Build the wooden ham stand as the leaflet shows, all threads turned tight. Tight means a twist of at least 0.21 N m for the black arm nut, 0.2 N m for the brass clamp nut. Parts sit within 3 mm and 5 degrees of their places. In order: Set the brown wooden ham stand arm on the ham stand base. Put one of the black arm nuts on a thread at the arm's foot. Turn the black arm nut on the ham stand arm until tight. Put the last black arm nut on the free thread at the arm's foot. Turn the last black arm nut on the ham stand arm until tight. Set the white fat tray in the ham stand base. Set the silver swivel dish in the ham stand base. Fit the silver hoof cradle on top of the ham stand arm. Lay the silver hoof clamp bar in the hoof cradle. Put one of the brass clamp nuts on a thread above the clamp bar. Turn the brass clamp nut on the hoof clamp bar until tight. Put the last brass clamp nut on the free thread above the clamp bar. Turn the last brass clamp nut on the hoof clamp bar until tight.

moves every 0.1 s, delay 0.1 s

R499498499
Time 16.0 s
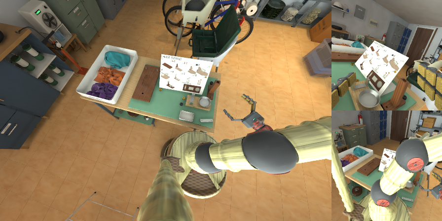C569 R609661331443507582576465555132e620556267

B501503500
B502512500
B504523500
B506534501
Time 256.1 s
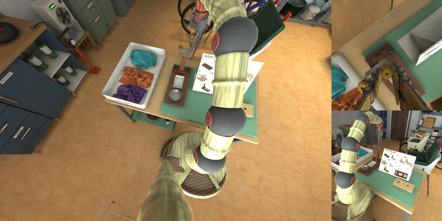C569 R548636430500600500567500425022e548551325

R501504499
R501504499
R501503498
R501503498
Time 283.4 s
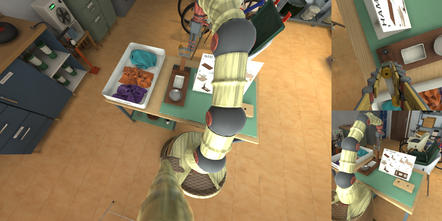C569 R548640430501600500450500413024e548552326

hold
R501498498500513500500
R501498498500528500500
R501498498501539500500
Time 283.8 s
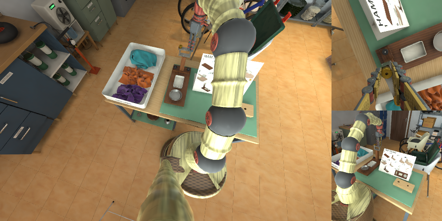C569 R548640430501600500439500421024e548552326

R501498499501547500500
R502498499500550500500
R502498499500551500500
R502498499500551500500
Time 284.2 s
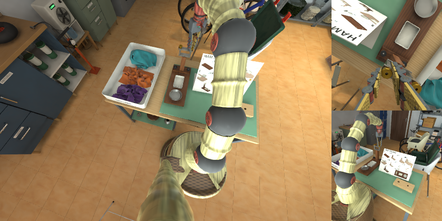C569 R548640430501600500402500479024e548552326

R501498498501551500500
R502498498501551500500
R502498498500551500490
R502497499500551500500
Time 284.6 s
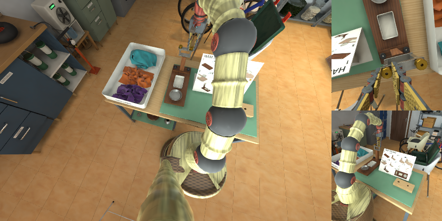C569 R548640430500600500415500553024e548552326

R502497499500551500500
R501497498500551500500
R501497498500549500500
R501497498500542500500
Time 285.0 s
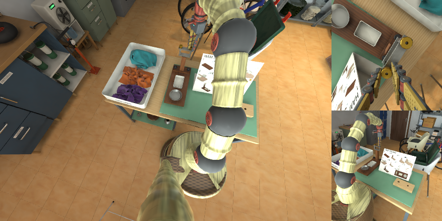C569 R548640430500600500475500597023e549552326

R502497498500535500500
R502497498500530500500
R502497498500528499500
R502497499501527499500
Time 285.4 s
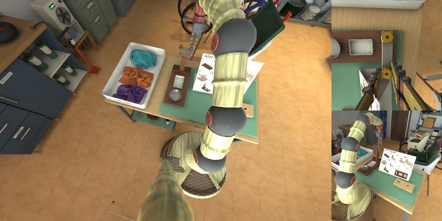C569 R548640430500600499526501596023e549552326

R502497499501527499500
R502497499501527500500
R503498499501526500500
R503498499500517500500
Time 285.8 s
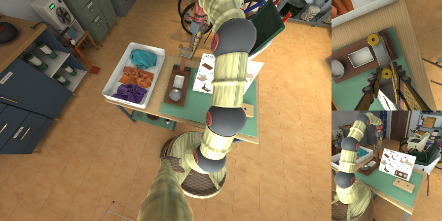C569 R548640430500600500561500580023e549552326

R502498499500507499500
hold
hold
R502497499501510500500
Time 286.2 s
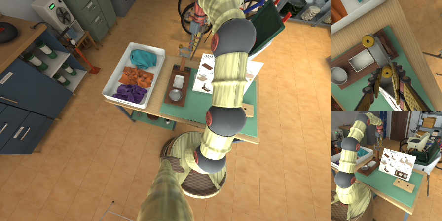C569 R548641430500600499568500573023e548552326

R502497499501518500500
R502497499501514500500
hold
hold
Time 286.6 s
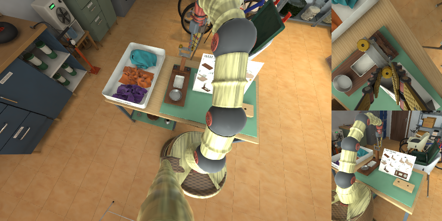C569 R548641430500600500580500560023e549552326

R502497499500500500510
R502497499500498500500
R502496499500489499500
R502497499500477499500
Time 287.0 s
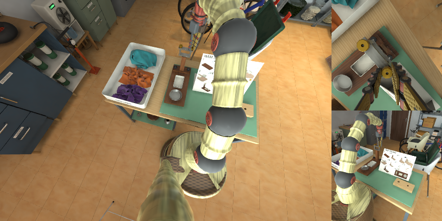C569 R548641430500600500578500562023e549552326

R501497498500466500500
R501499498500460500500
R500499499500463500500
R500499499500471500467
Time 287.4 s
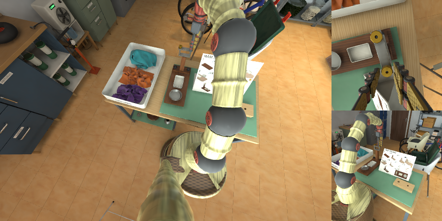C569 R548640430501600500537500593033e548552326

R501498499500484500500
R501498498
hold
hold
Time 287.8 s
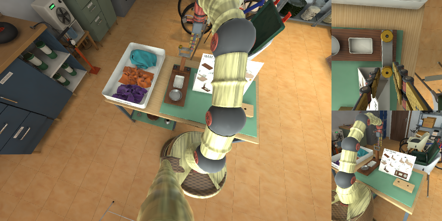C569 R548640430501600500518500598027e548552326

hold
hold
hold
R501498499500509500500
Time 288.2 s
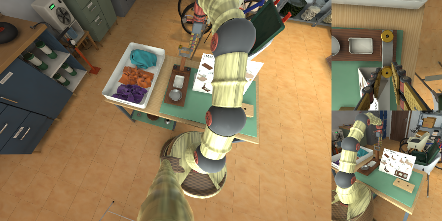C569 R548640430501600500518500598024e548552326

R501498499501517500500
R501498499501513500500
hold
hold
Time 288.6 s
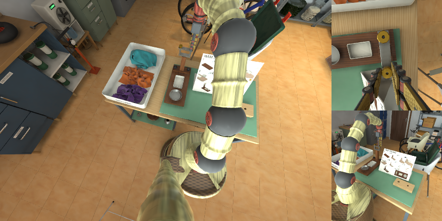C569 R548640430501600500533500594023e548552326

R502498499500510501500
R502498498500518500500
R502498498500514500500
R502497498
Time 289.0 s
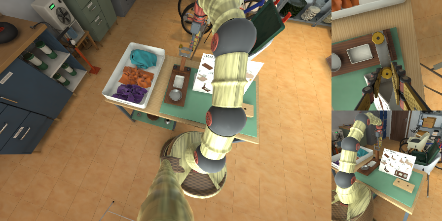C569 R548641430501600500547500588023e548552326

hold
hold
R502497498500501500510
R502497498500499500500
R502497498500489500500
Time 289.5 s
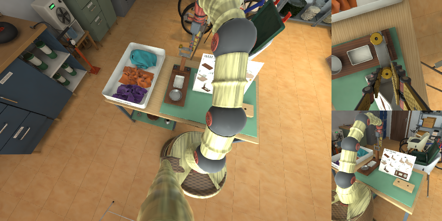C569 R548641430500600500549500587023e549552325

R502497498500477500500
R501497499500467499500
R501499499500461499500
R500499499500463500500
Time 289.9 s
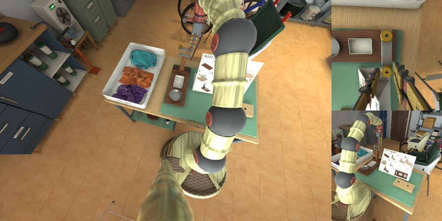C569 R548640430501600500513500599033e548552326

R501499498500471500467
R501498498500484500500
hold
hold
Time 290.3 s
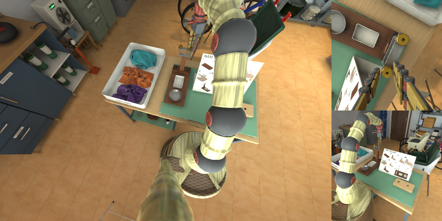C569 R548640430501600500477500597033e548552326

hold
hold
hold
hold
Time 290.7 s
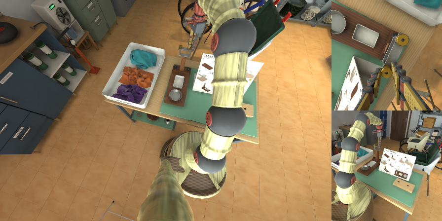C569 R548640430501600500478500597024e548552326

hold
R501498499500509500500
R501498499500517500500
R502498499501513500500
